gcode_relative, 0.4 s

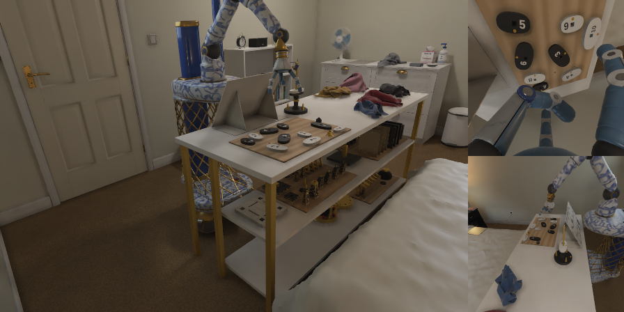R 564 28 965, 23 -19 -95, 75 -60 30, 109, tips 0 27 99, 70 40 147, -70 40 147. Base. Camera 1458 -1053 1249, -70 59 -40, 66 75 -5

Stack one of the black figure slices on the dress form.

G91 G1 X46.1 Y-53.1 Z-87.3 A1.4 B1.6 C-14.5 S108.5
M100 (thumb) 0.0 -1.2 -2.6
